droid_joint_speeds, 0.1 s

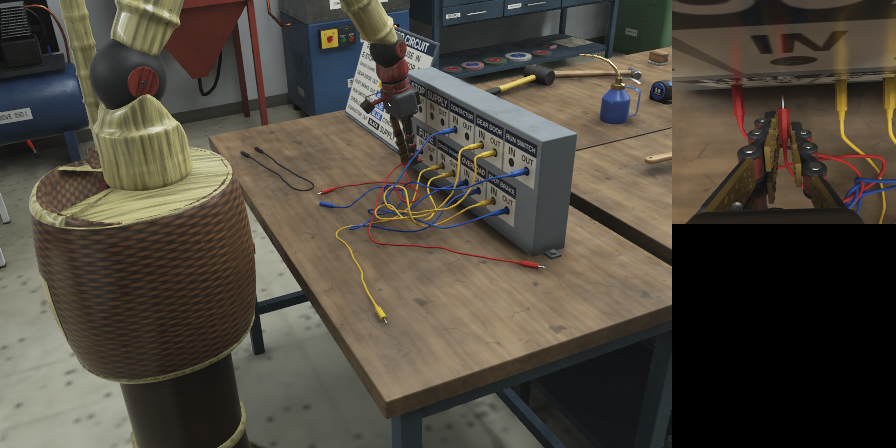R joints -16 30 35 81 -8 23 24, 663 166 80, 19 0 -98, -2 -100 0, 11. Torso joints 353. Base. Camera -38 -1174 716, 30 83 -47, 92 -38 -7

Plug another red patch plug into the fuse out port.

[0.01, 0.04, -0.03, -0.05, 0.02, 0.04, -0.03, 1.00, 0.000, 0.000, 0.000, 0.00]
